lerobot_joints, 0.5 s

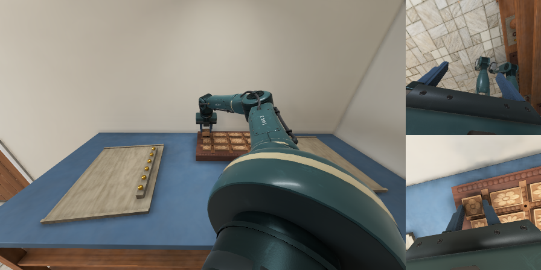R joints -65 109 45 53 -84 61 39, 465 -711 79, 19 -30 -94, -84 -54 0, 42. L joints 89 77 -74 137 101 -100 61, 300 280 148, 1 1 -100, 0 -100 -1, 110. Torso joints 299. Base. Head -57 30. Camera 78 -76 472, 47 -73 -50, -84 -54 0
{"right_j1.pos": -65.4, "right_j2.pos": 109.4, "right_j3.pos": 45.1, "right_j4.pos": 53.0, "right_j5.pos": -83.7, "right_j6.pos": 61.5, "right_j7.pos": 39.1, "right_grip.pos": 38, "left_j1.pos": 89.2, "left_j2.pos": 77.0, "left_j3.pos": -74.0, "left_j4.pos": 137.1, "left_j5.pos": 100.5, "left_j6.pos": -100.5, "left_j7.pos": 61.0, "left_grip.pos": 100, "t1.pos": 298.7, "forward.pos": 0.0, "left.pos": 0.0, "turn_left.pos": 0.0, "pan.pos": -57.2, "tilt.pos": 29.9}

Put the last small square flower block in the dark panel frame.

{"right_j1.pos": -63.0, "right_j2.pos": 109.4, "right_j3.pos": 41.0, "right_j4.pos": 53.9, "right_j5.pos": -82.9, "right_j6.pos": 59.9, "right_j7.pos": 40.0, "right_grip.pos": 30, "left_j1.pos": 89.2, "left_j2.pos": 77.0, "left_j3.pos": -74.0, "left_j4.pos": 137.1, "left_j5.pos": 100.6, "left_j6.pos": -100.6, "left_j7.pos": 61.1, "left_grip.pos": 100, "t1.pos": 298.4, "forward.pos": -0.1, "left.pos": -0.1, "turn_left.pos": 0.0, "pan.pos": -57.0, "tilt.pos": 29.8}
